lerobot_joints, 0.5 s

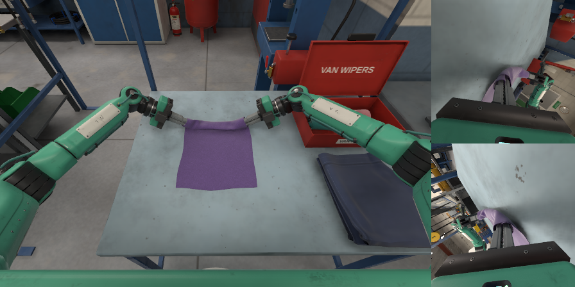R joints 64 37 -76 71 -51 58 -155, 689 -113 33, -1 85 -53, -25 -51 -82, 3. L joints 53 33 -55 71 -69 66 -148, 692 117 33, 1 -85 -53, 26 -50 82, 2. Torso joints 608. Base. Head 0 50. Camera 133 0 575, 64 0 -77, 0 -100 0
{"right_j1.pos": 63.8, "right_j2.pos": 36.5, "right_j3.pos": -75.5, "right_j4.pos": 70.8, "right_j5.pos": -51.4, "right_j6.pos": 58.3, "right_j7.pos": -154.8, "right_grip.pos": 3, "left_j1.pos": 52.7, "left_j2.pos": 33.1, "left_j3.pos": -54.6, "left_j4.pos": 71.5, "left_j5.pos": -68.6, "left_j6.pos": 66.0, "left_j7.pos": -148.4, "left_grip.pos": 2, "t1.pos": 608.4, "forward.pos": 0.0, "left.pos": 0.0, "turn_left.pos": 0.0, "pan.pos": -0.1, "tilt.pos": 50.0}

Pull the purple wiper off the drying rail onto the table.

{"right_j1.pos": 63.8, "right_j2.pos": 36.9, "right_j3.pos": -75.3, "right_j4.pos": 70.6, "right_j5.pos": -51.2, "right_j6.pos": 58.8, "right_j7.pos": -155.0, "right_grip.pos": 2, "left_j1.pos": 52.7, "left_j2.pos": 33.4, "left_j3.pos": -54.4, "left_j4.pos": 71.3, "left_j5.pos": -68.3, "left_j6.pos": 66.4, "left_j7.pos": -148.7, "left_grip.pos": 1, "t1.pos": 608.4, "forward.pos": 0.0, "left.pos": 0.1, "turn_left.pos": 0.0, "pan.pos": -0.1, "tilt.pos": 49.9}
